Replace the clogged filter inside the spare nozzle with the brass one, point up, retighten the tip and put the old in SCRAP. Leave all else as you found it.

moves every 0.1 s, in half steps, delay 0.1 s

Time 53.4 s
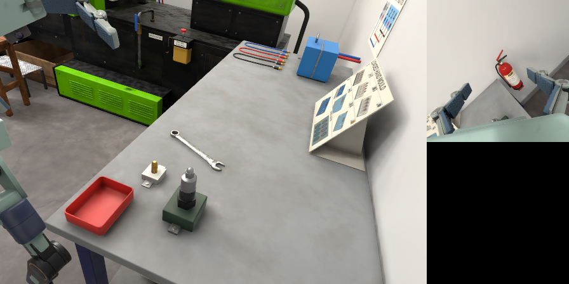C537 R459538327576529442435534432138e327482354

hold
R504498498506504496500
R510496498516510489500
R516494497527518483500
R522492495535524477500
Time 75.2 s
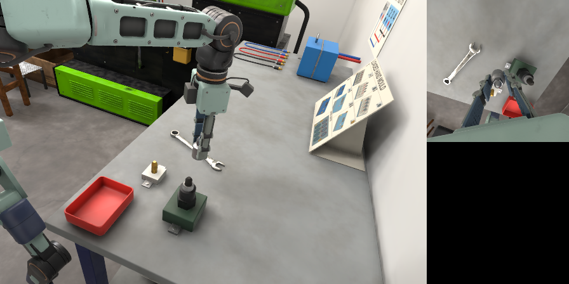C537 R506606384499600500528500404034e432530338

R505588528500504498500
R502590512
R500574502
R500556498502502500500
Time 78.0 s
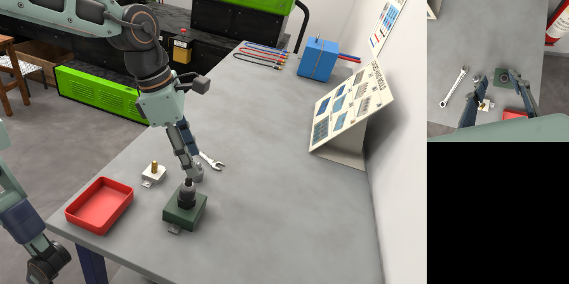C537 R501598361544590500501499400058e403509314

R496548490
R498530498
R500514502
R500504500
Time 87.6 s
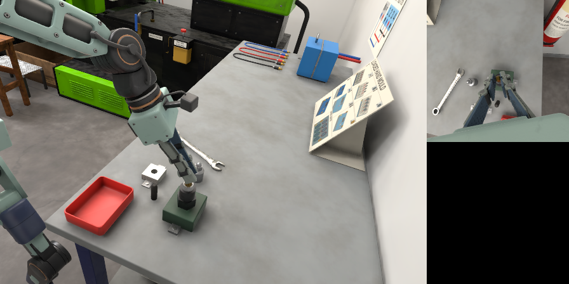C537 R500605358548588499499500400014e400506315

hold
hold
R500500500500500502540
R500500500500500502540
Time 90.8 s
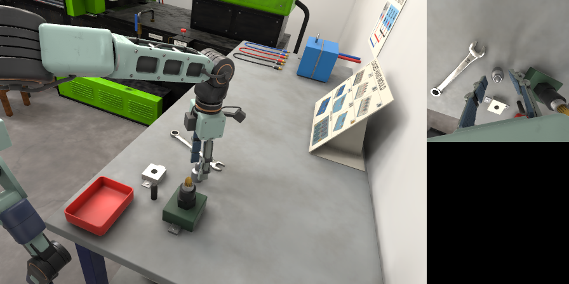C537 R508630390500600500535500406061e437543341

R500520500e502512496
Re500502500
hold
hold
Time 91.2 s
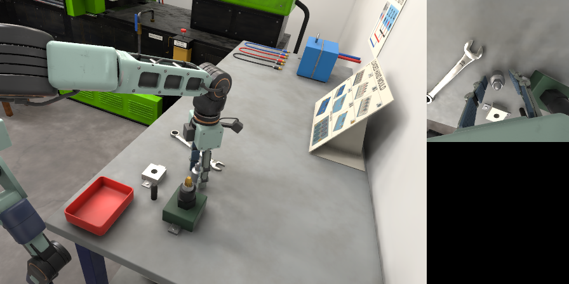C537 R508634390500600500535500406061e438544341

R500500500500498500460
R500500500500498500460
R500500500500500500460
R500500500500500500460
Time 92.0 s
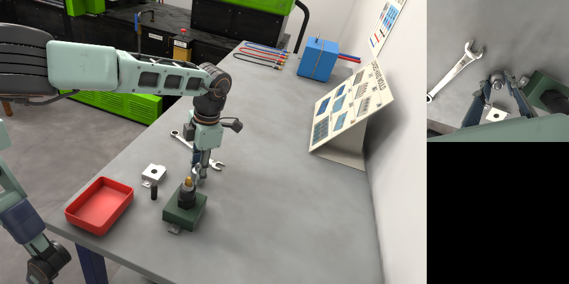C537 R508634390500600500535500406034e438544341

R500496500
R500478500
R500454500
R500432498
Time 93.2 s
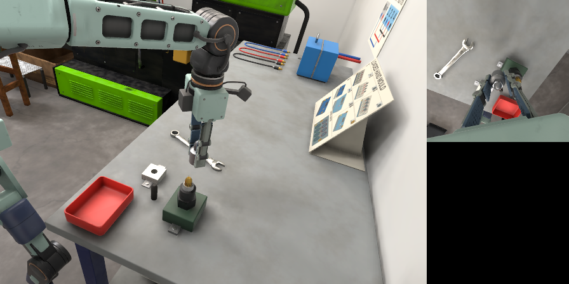C537 R504602372501600500536500407034e428528331

R487472427
R490498454
R495520480
R500520496
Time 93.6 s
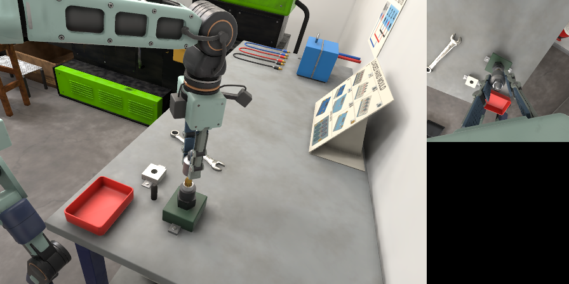C537 R501599359500600500537500407034e422524322

R500508500
hold
hold
R500514500
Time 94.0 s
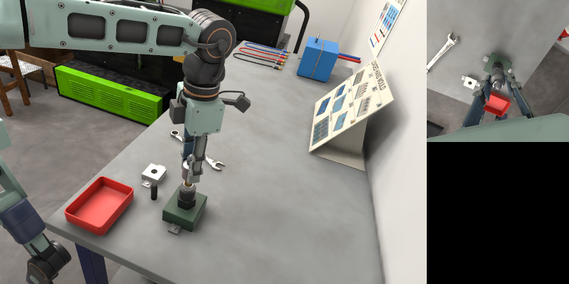C537 R501601359500600500537500407034e422525322

R500528500
R500532500
R500526500
R500524500
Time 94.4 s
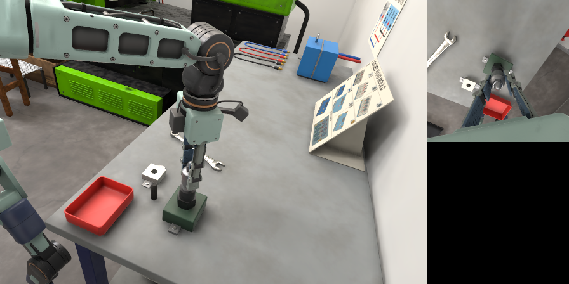C537 R501607359500600500537500407034e423527321

R500520500
R500510500500514500500
R500502498500532498500
R500502500500552500500e496494502
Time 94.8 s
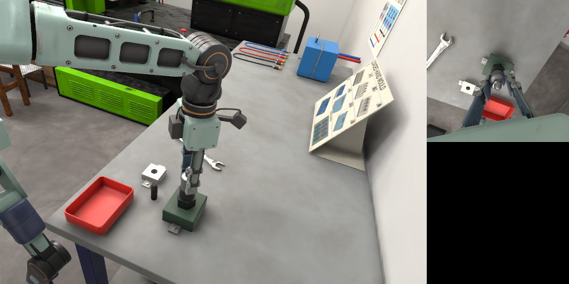C537 R501610359500600500530500404034e424528321

R500502500500570500500
R500502500500588500500
R500502500500600500500
R500502500500606500500e495482514
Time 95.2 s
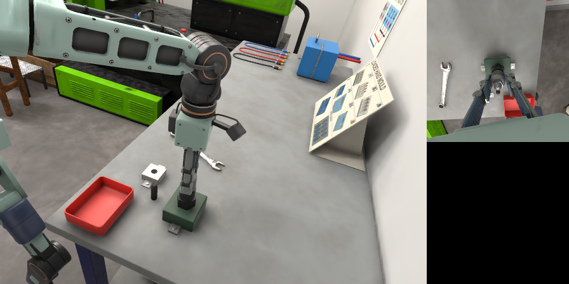C537 R501610359500600500473500404034e423525323

R500502500500608500500
R500502500500608500500
R500502500500608500500
R500502500500610500500
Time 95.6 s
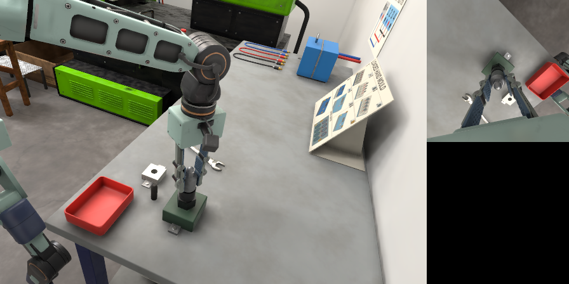C537 R501610359500600500411500453034e422521327

R500502500500608500500e497486518
R500502500500608500500
R500502500500608500500
R500502500500608500500
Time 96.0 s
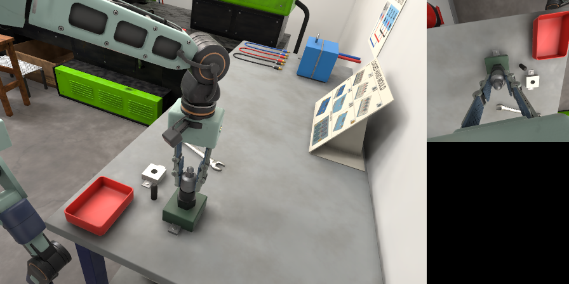C537 R501610359500600500405500533034e421517331

R500502500500608500500
R500502500500610500500
R500502500500608500500
R500502500500608500500e499490520
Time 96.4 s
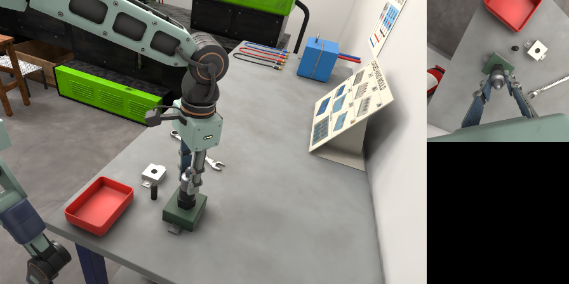C537 R501610359500600500469500595034e420512339

R500502500500608500500
R500502498500608500500
R500502500500608500500
R500502500500606500500
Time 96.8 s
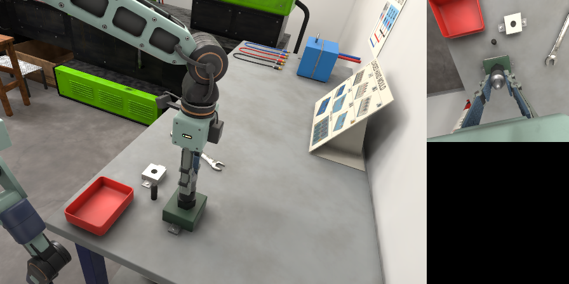C537 R501610359500600500548500588034e420510344

R500502500500608500500
R500502498500610500500
R500502498500608500500
R500502498500608500500e501496520
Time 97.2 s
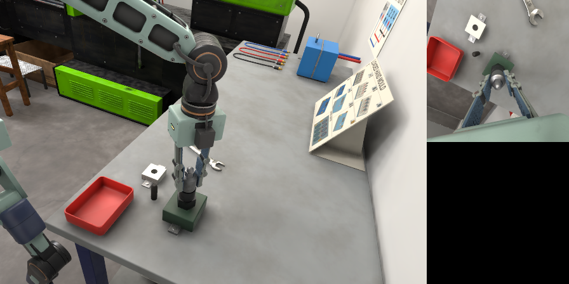C537 R501610359500600500594500535033e420508349

R500502500500608500500
R500502498500608500500
R500502498500608500500
R500502498500608500500
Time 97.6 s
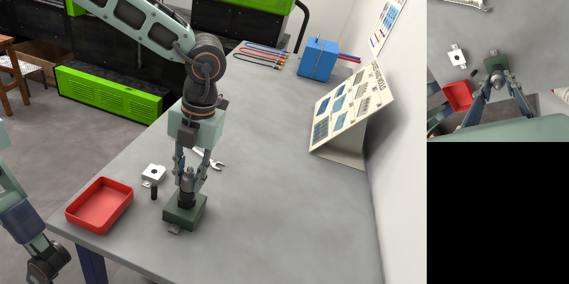C537 R501610359500600500584500446033e420507356

R500502498500604500500
R500502498500586500500
R500502498500562500500
R500502498500534500500
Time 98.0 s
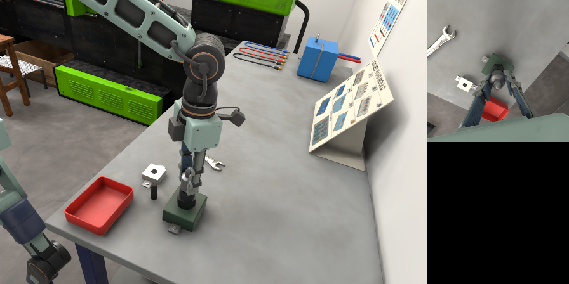C537 R501610359500600500539500408033e420507360

hold
hold
R500502498500500500512
hold
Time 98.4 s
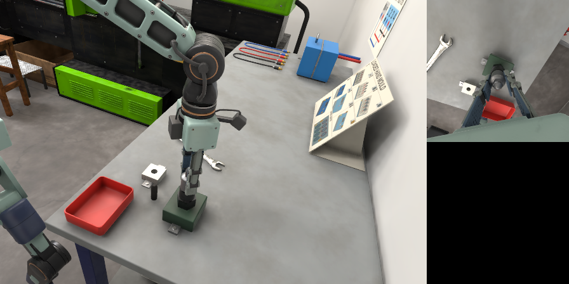C537 R501610358500600500530500405036e420507361

R500502500500498500500
hold
R500500502500496500500
R500500502500476500500
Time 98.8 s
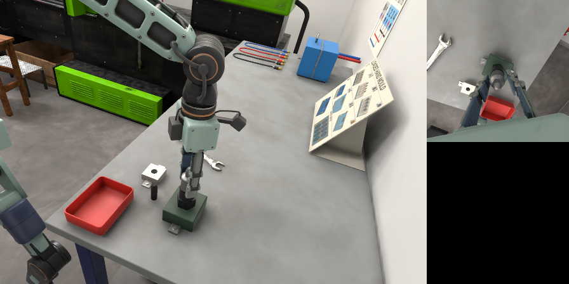C537 R501610358500600500531500405046e420507361

R500500500500452500500e499500482
R500498500500426500500
R500498500500406500500
R502500500500398500500
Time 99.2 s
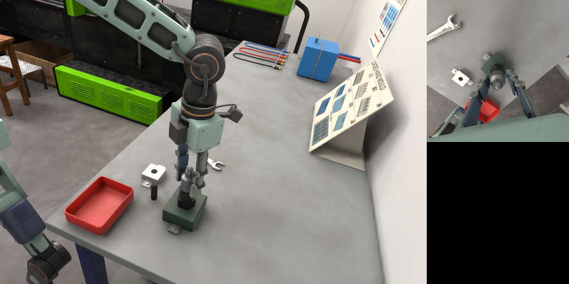C537 R501610358500600500568500426046e420507358

R500502500500398500500
R500500500502398500500
R500498500502396500500
R500500500500396500500e501506468
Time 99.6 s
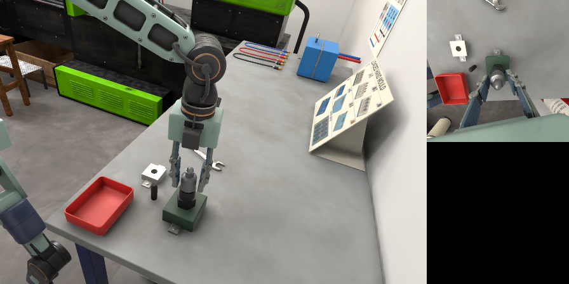C537 R501610358500600500600500505046e420508352

R500500500500396500500
R500500500500396500500
R500500500500398500500
R500500500500396500500
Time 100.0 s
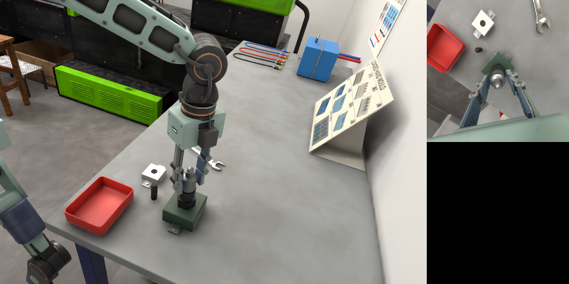C537 R501610359500600500574500567046e420509347

R500500500500396500500
R500500500500398500500
R500500500500398500500
R500500500500396500500e503516468
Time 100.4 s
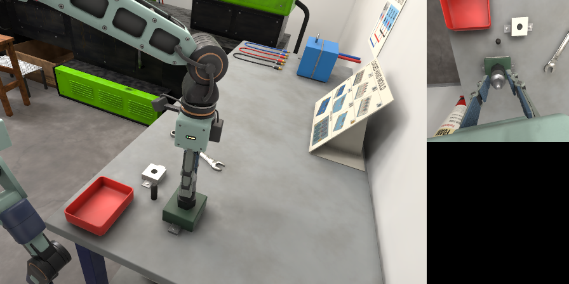C537 R501610359500600500505500600046e420511342

R500500500500398500500
R500500498500398500500
R500500500500398500500
R500500500500398500500
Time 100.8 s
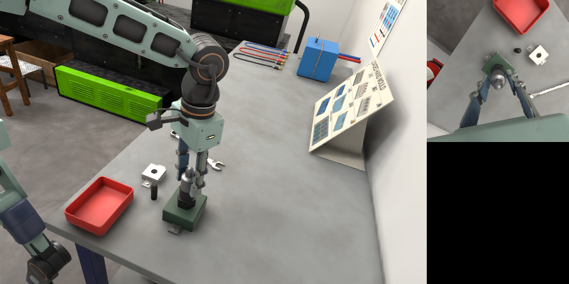C537 R501610359500600500427500568046e421514335

R500502500500396500500
R500500500500398500500
R500500500500396500500e505522474
R500500500500396500500
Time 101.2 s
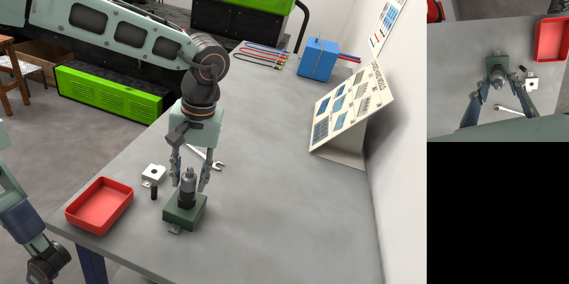C537 R501610359500600500400500506046e421517331

R500500500500398500500
R500500500500398500500
R500500500500396500500
R500500500500396500500e505522478
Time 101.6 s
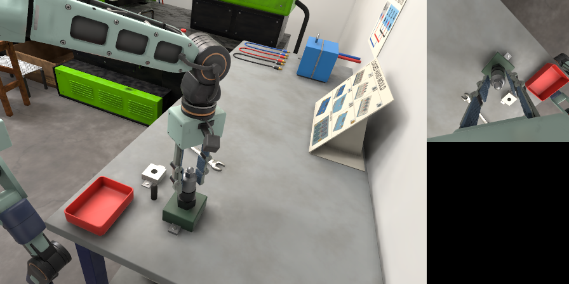C537 R501610359500600500424500435046e422521327

R500500500500398500500
R500502500500396500500
R500502500500400498500
R500500500500416500500e503522484
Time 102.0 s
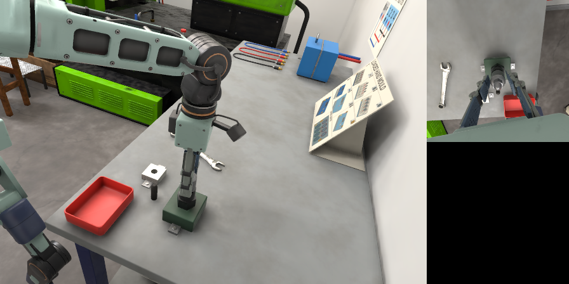C537 R501610359500600500492500400046e423526323

R500500500500438500500
R502500500500468500500
R500500500500490500500
hold
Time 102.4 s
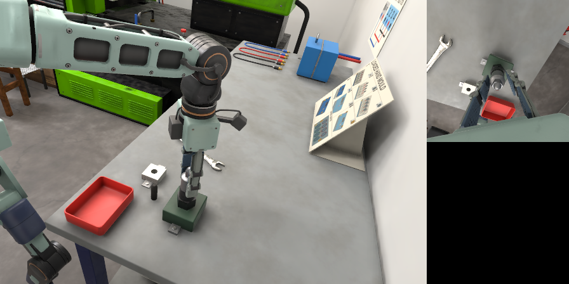C537 R501610358500600500530500405046e423529320

hold
R500500500500500500460
R500500500500500500460
R500500500500500500460
R500500500500500500461
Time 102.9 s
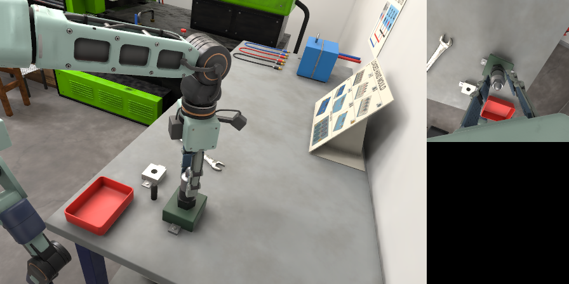C537 R501610359500600500530500405039e424529320

hold
hold
hold
hold
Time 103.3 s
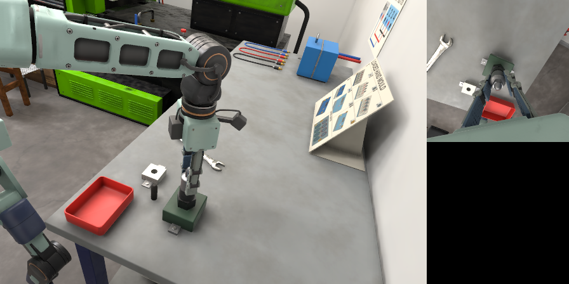C537 R501610359500600500530500405034e424529320

R500500498500504500500
R500500498500524500500
R500500498500548500500
R500500500500574500500
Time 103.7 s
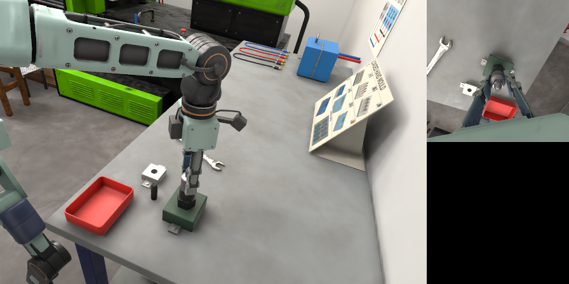C537 R501610359500600500523500403034e423528321

R500500500500594500500
R500500500500604500500
R500500500500604500500e496482514
R500500500500604500500
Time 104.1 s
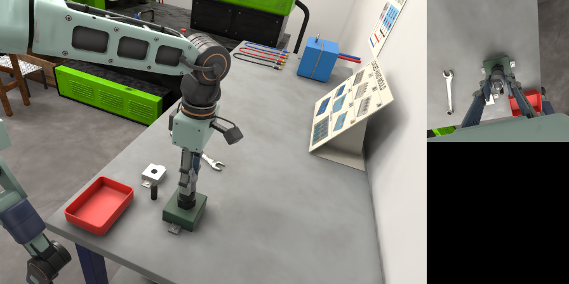C537 R501610359500600500459500409034e423524324

R500500500500604500500
R500500500500604500500
R500500500500606500500
R500500500500604500500e497486518
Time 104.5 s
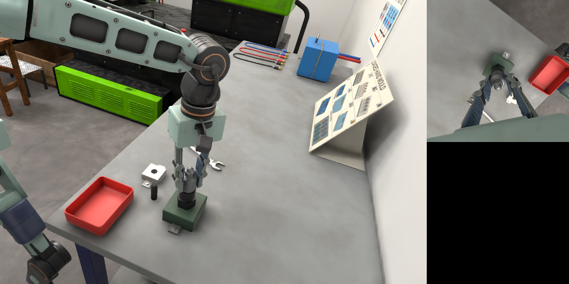C537 R501610358500600500406500465034e422519328

R500500500500606500500
R500500500500606500500
R500500500500604500500
R500500500500604500500
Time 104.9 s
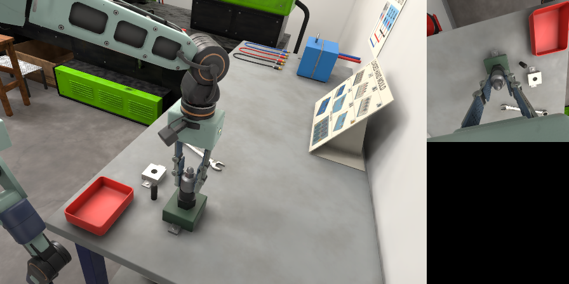C537 R501610359500600500409500542034e421516333

R502500500500604500500
R502500500500604500500e499490520
R502500500500606500500
R502500500500604500500
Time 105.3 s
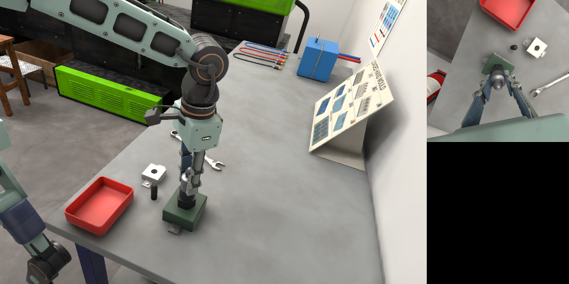C537 R501610359500600500466500594034e421513338

R502500500500604500500
R502500500500604500500
R502500498500606500500
R502500498500604500500
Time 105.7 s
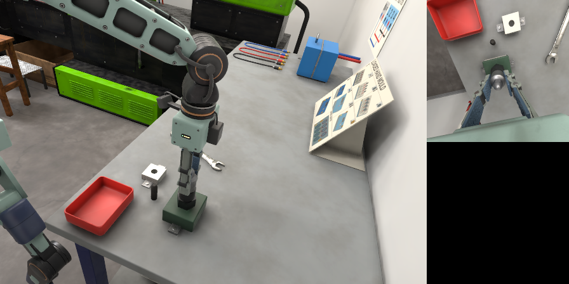C537 R501610359500600500551500586034e420510346

R500500498500604500500e499494520
R500500498500604500500
R500500498500606500500
R500500498500606500500
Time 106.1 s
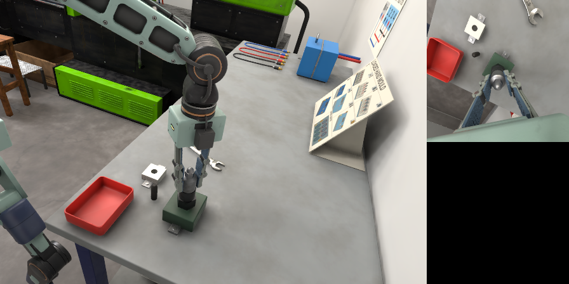C537 R501610359500600500597500524034e420508351

R500500498500604500500
R500500498500604500500
R500500498500602500500
R500500498500592500500e499498518
